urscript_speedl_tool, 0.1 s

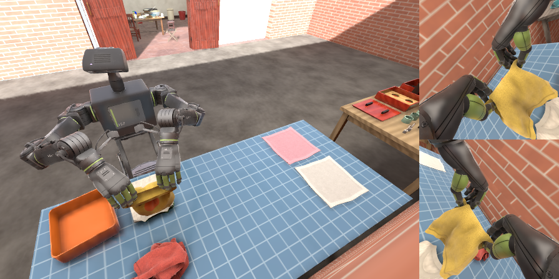R -258 555 326, 15 98 -9, 82 -18 -54, 3, tips 17 40 123, 20 60 125, 2 56 126, -12 51 121, -27 52 110. L -147 556 380, 1 99 -17, 0 17 99, 4, tips 17 -39 123, 23 -59 126, 4 -56 126, -12 -51 122, -28 -52 110. Base. Camera 1607, 0 68 74, 100 0 0

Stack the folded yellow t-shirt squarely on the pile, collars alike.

speedl(in_tool([-0.005, -0.003, -0.016, -0.35, -0.06, -0.01]), a=5) # right
rq_move(255) # right
set_thumb([0.000, 0.000, 0.000]) # right
set_index([0.000, 0.000, 0.000]) # right
set_middle([0.000, 0.000, 0.000]) # right
set_ring([0.000, 0.000, 0.000]) # right
set_little([0.000, 0.000, 0.000]) # right
speedl(in_tool([0.002, -0.005, -0.015, 0.39, 0.02, -0.02]), a=5) # left
rq_move(255) # left
set_thumb([0.000, 0.000, 0.000]) # left
set_index([0.000, 0.000, 0.000]) # left
set_middle([0.003, 0.013, 0.003]) # left
set_ring([0.000, 0.000, 0.000]) # left
set_little([0.000, 0.000, 0.000]) # left
set_base([0.000, 0.000, 0.00])
